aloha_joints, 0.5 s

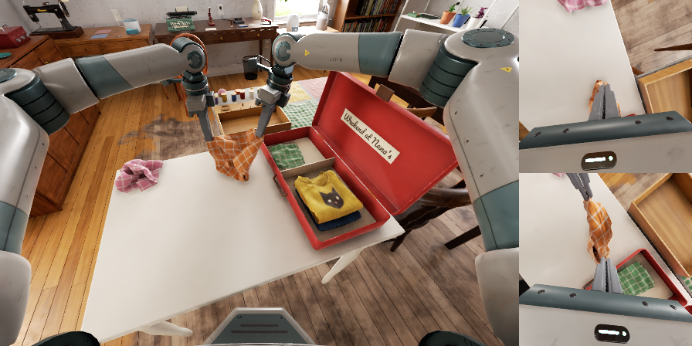R joints 102 19 -102 80 -69 70 -4, 683 -2 181, 0 28 -96, 88 -46 -14, 2. L joints 95 30 -92 82 94 -91 -35, 694 182 153, 0 0 -100, 100 6 0, 2. Torso joints 642. Base. Head 0 48. Camera 136 1 585, 67 0 -75, 0 -100 0
[1.654, 0.529, -1.607, 1.437, 1.637, -1.581, -0.603, 0.01, 1.781, 0.329, -1.776, 1.394, -1.199, 1.229, -0.068, 0.01, 0.642, 0.000, 0.000, 0.000, -0.001, 0.838]

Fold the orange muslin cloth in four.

[1.756, 0.574, -1.560, 1.398, 1.703, -1.700, -0.732, 0.00, 1.812, 0.291, -1.711, 1.296, -1.155, 1.306, -0.340, 0.00, 0.642, 0.000, 0.000, 0.000, -0.001, 0.838]
